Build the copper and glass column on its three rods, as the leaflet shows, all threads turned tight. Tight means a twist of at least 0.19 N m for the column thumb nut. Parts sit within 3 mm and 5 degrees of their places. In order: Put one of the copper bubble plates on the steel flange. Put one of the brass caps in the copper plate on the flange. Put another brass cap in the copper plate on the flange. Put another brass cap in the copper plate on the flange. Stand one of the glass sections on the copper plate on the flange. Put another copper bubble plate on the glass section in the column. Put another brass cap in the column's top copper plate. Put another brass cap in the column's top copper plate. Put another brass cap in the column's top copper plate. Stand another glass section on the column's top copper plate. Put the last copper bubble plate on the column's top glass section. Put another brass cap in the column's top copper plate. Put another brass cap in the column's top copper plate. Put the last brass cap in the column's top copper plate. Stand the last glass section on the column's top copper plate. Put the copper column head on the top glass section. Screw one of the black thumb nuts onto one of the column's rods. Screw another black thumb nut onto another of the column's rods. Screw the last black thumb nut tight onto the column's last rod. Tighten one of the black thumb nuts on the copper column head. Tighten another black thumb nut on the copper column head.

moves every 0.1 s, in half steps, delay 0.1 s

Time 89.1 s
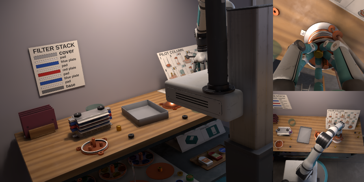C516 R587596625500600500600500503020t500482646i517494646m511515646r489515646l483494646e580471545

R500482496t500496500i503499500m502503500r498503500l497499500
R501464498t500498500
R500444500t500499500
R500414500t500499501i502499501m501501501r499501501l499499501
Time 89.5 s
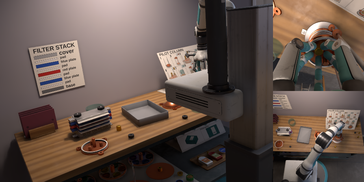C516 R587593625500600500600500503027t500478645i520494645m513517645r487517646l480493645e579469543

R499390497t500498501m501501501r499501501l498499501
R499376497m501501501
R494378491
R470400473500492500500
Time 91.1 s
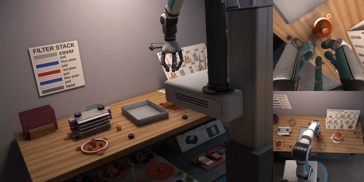C516 R533571584498600510584497554031t500476646i522493646m514519647r486519647l478492646e564445504

R406532425504472500500
R406532425506472502500
R404532424507472500500
R407532423506472499500
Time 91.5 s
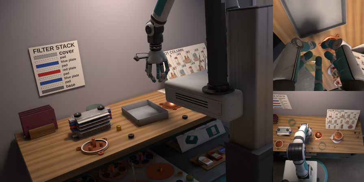C516 R512578568496599513571493570031t500476646i522493646m514519647r486519647l478492646e558445500

R406532425506472499500
R406532425506472499500
R406532425506472499500
R406532425506472499500
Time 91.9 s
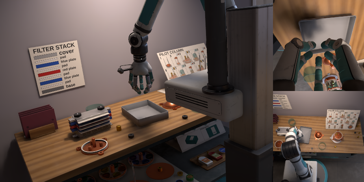C516 R491586551495598517555488583031t500476646i522493646m514519647r486519647l478492646e547447499

R406532425506472499500
R411530428504474498500
R422528437504476498500
R449532457503484499500
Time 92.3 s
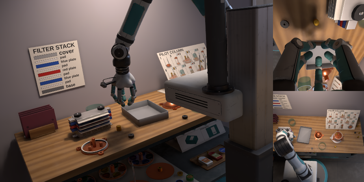C516 R471593535494598521537483591031t500476646i522493646m514519647r486519647l478492646e534453496

R474532478502492501500
R493520493
hold
hold
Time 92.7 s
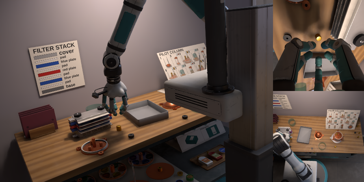C516 R463599529493597522529481594031t500476646i522493646m514519647r486519647l478492646e526457495

hold
hold
hold
R504498500
R503498502
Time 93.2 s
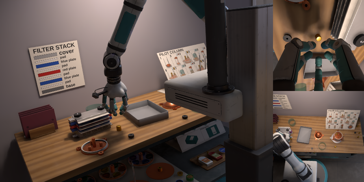C516 R463599529493597522529481594031t500476646i522493646m514519647r486519647l478492646e526457495

R503498502
hold
hold
hold
R501520503
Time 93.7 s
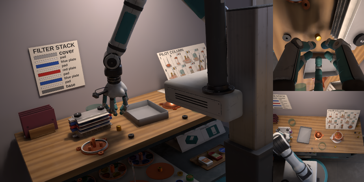C516 R463599529493597522529481594031t500476646i522493646m514519647r486519647l478492646e526457495

R499544509
R499564513
R497568515
R499560513
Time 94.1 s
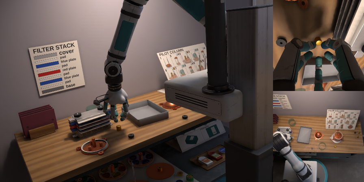C516 R462610532493597522529481594031t500476646i522493646m514519647r486519647l478492646e520462498

R501546510
R500534507
R500526504
R501514503
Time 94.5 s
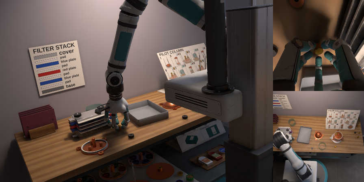C516 R461620534493597522529481594031t500476646i522493646m514519647r486519647l478492646e513469502

hold
hold
hold
Rt500503500i498501500m498497500r502497500l502501500
Rt500504500i496501500m497496500r503496500l504502500
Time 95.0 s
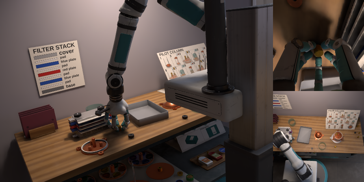C516 R461621534493597522529481594031t500477646i522493646m514519647r486519647l478493646e512471503

Rt500504500m497496500r503496500
Rt500504500i496501500m497496500r502496500l504501500
Rt500502500i498501500m500499500r500499500l502500500
R503498499500502500500t500509495i487504493m491488492r508488492l513504493
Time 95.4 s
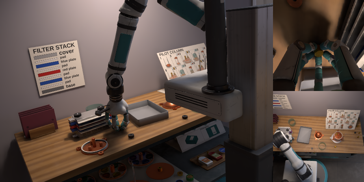C516 R461621534493597522529481594021t500481647i518494646m511515647r489515647l482494646e512471503

Rt500518489i475508483m484477482r516478482l525508483
R503494499t500521486i473509480m483475478r518476479l528509479
R504474500t500519488i475508482m485478481r517479481l526509481
R509448504500498500500i476508483m486479482r517480482l525510481
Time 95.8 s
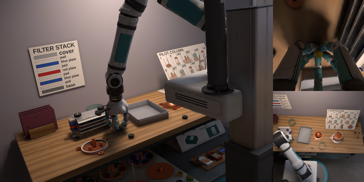C516 R461620534493597522530481594015t500483645i515495644m508513645r490512645l485494645e512471503

R528426516499500502500
R550416530497504501500t500519488m486478482
R573422545497506501500
R588434555496506500500
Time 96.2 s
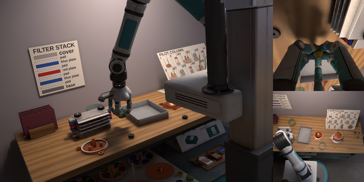C516 R468605539493598521531483593015t500483645i515495644m508513645r490512645l485494645e523461501

R598440559496508500500
R598442559496510500500
R598442559497508498500
R598442561497508498500
